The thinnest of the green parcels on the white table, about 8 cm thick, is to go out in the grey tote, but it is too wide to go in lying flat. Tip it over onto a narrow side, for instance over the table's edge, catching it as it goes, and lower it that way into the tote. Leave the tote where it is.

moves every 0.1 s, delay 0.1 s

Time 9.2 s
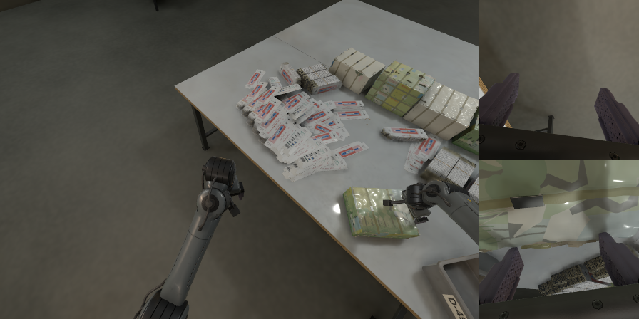C559 R681705313554584506488500599094e639605244 L488668309500600500403500477094e456643229

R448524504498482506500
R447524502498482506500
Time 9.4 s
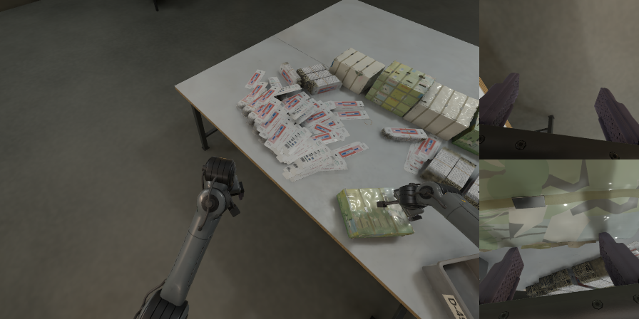C559 R674705316553584512478500598094e639604243 L488668309501600500403501477094e455643229

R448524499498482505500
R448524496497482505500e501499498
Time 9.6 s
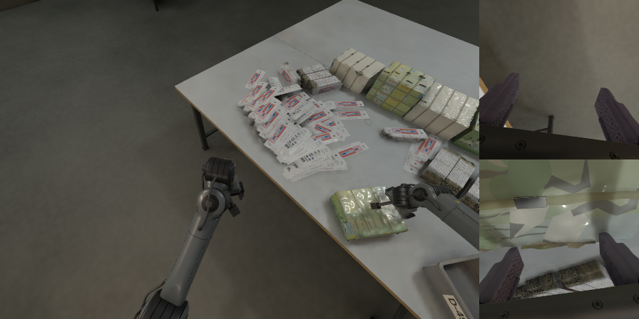C559 R667705318551584518467500595094e640603242 L488668309500600500403500477094e456643229

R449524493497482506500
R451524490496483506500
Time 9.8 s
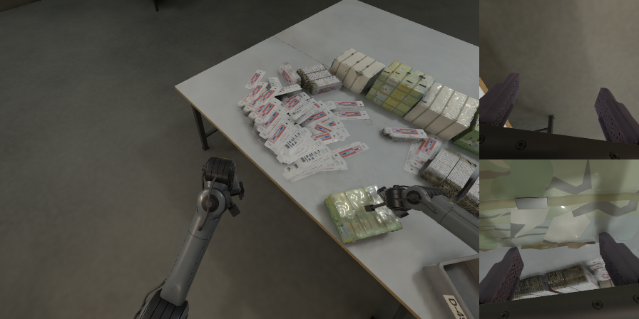C559 R660705320550584524457500590094e641602242 L488668309500600500403500477094e456643229

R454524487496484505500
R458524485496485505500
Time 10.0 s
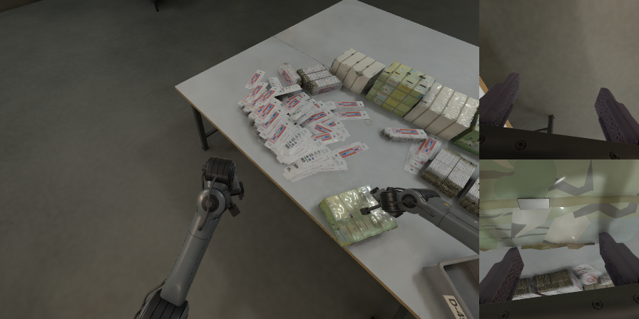C559 R651705320546584529446500584094e642600241 L488668309500600500403501477094e456643229

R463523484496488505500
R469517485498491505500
